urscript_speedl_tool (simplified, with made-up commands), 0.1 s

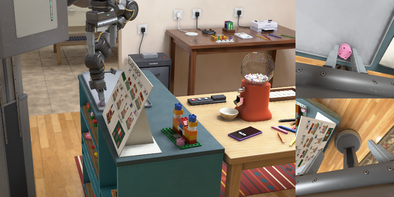R -144 361 1413, 0 100 0, -51 0 -86, 110. L -210 779 1979, 14 99 5, 31 0 -95, 30. Base. Camera 803, 1 36 93, 100 -2 0

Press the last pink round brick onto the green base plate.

right: speedl(in_tool([0.000, 0.000, 0.000, 0.00, 0.00, 0.00]), a=5)
right: rq_move(0)
left: speedl(in_tool([0.010, 0.000, -0.046, 0.00, 0.00, 0.00]), a=5)
left: rq_move(255)
set_base([0.000, 0.000, 0.00])
